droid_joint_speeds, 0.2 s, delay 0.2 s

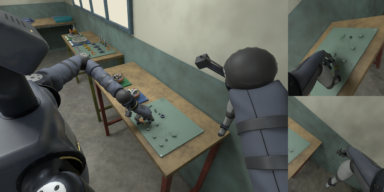R joints 100 60 -63 111 -101 98 -133, 505 -275 356, 0 0 -100, 100 0 0, 96, tips 15 -12 123, 21 106 124, 4 106 125, -13 107 122, -28 104 102. L joints 83 49 -110 120 37 -51 67, 481 129 11, 0 0 -100, -90 44 0, 4, tips 18 -32 107, 18 -60 108, 6 -44 66, -10 -40 59, -21 -40 54. Torso joints 703. Base. Camera 131 -389 672, 45 67 -60, 83 -56 0

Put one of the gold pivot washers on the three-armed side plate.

[0.00, 0.00, 0.00, 0.00, 0.00, 0.00, 0.00, 0.00, 0.000, 0.000, 0.000, 0.000, 0.000, 0.000, 0.000, 0.000, 0.000, 0.000, 0.000, 0.000, 0.000, 0.000, 0.000, 0.01, 0.00, 0.00, 0.01, 0.01, -0.01, 0.00, 0.99, 0.000, 0.000, 0.000, 0.000, 0.000, 0.000, 0.000, 0.000, 0.000, 0.002, -0.002, 0.005, -0.003, -0.001, 0.005, 0.000, 0.000, 0.000, 0.00]
